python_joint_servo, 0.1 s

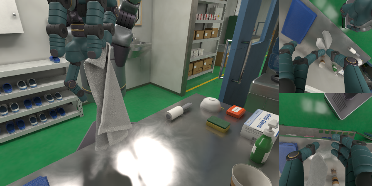R joints -27 47 4 103 -30 44 -86, 589 124 206, 0 0 -100, -77 64 0, 49, tips 0 -40 232, 37 38 234, 0 37 234, -37 37 234. L joints 11 37 26 69 -36 82 10, 784 253 451, 0 0 -100, -99 13 0, 1, tips 0 18 231, 37 -125 232, 0 -12 232, -37 -124 232. Torso joints 219. Camera 1198 378 493, -91 -7 -42, -8 100 1
right.servo_j([-0.467, 0.821, 0.068, 1.802, -0.524, 0.766, -1.503])
right.gripper.move(0.049)
right.move_thumb(0.000, -0.040, 0.232)
right.move_index(0.037, 0.038, 0.234)
right.move_middle(0.000, 0.037, 0.234)
right.move_ring(-0.037, 0.037, 0.234)
left.servo_j([0.196, 0.654, 0.454, 1.213, -0.620, 1.431, 0.179])
left.gripper.move(0.001)
left.move_thumb(0.000, 0.018, 0.231)
left.move_index(0.037, -0.125, 0.232)
left.move_middle(0.000, -0.012, 0.232)
left.move_ring(-0.037, -0.124, 0.232)
torso.move(0.219)

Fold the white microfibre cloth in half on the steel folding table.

right.gripper.move(0.050)
right.move_thumb(0.000, -0.041, 0.232)
right.move_index(0.037, 0.038, 0.235)
left.gripper.move(0.000)
left.move_thumb(0.000, 0.013, 0.229)
left.move_index(0.037, -0.124, 0.232)
left.move_middle(0.000, -0.007, 0.230)
